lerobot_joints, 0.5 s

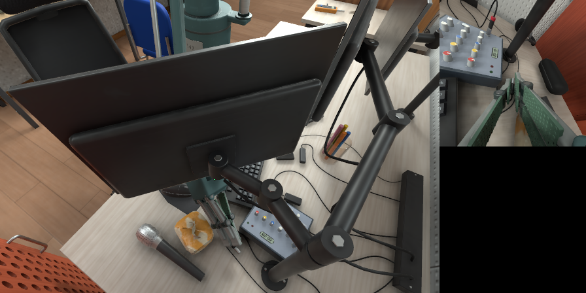R joints -31 62 152 40 40 98, 917 685 779, 45 75 -49, 85 -17 50, 9. Torso joints 189. Camera 1073 734 1424, -52 -31 -80, -51 86 0
{"j1.pos": -31.3, "j2.pos": 62.5, "j3.pos": 152.1, "j4.pos": 39.5, "j5.pos": 39.7, "j6.pos": 97.6, "grip.pos": 5, "t1.pos": 189.3}

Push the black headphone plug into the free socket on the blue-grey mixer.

{"j1.pos": -34.0, "j2.pos": 58.9, "j3.pos": 157.3, "j4.pos": 16.1, "j5.pos": 33.8, "j6.pos": 126.0, "grip.pos": 5, "t1.pos": 189.0}
